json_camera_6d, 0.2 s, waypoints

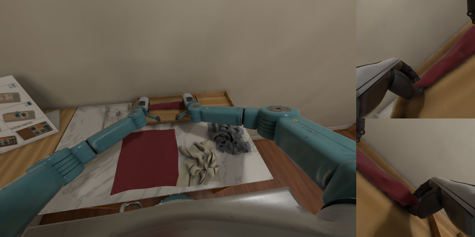R 43 -92 744, -6 17 98, -12 -98 16, 16, tips 15 32 124, 21 62 125, 4 63 126. L -185 -69 726, -6 17 98, 12 98 -16, 16, tips 15 -32 124, 21 -63 125, 4 -63 125. Base. Camera 1401, 0 -61 -79
{"right": {"position": [0.043, -0.092, 0.744], "rotation": [-0.991, 0.105, -0.079, -0.116, -0.980, 0.159], "gripper": 0.016, "thumb": [0.015, 0.032, 0.124], "index": [0.021, 0.062, 0.125], "middle": [0.004, 0.063, 0.126]}, "left": {"position": [-0.185, -0.069, 0.726], "rotation": [0.991, -0.107, 0.076, 0.118, 0.980, -0.163], "gripper": 0.016, "thumb": [0.015, -0.032, 0.124], "index": [0.021, -0.063, 0.125], "middle": [0.004, -0.063, 0.125]}, "base": [0.000, 0.000, 0.000]}

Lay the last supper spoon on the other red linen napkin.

{"right": {"position": [0.045, -0.094, 0.739], "rotation": [-0.991, 0.105, -0.079, -0.116, -0.980, 0.159], "gripper": 0.022, "thumb": [0.015, 0.027, 0.124], "index": [0.021, 0.064, 0.125], "middle": [0.004, 0.064, 0.125]}, "left": {"position": [-0.186, -0.069, 0.722], "rotation": [0.991, -0.107, 0.076, 0.118, 0.980, -0.163], "gripper": 0.024, "thumb": [0.015, -0.025, 0.124], "index": [0.022, -0.064, 0.125], "middle": [0.004, -0.065, 0.125]}, "base": [0.000, 0.000, 0.000]}
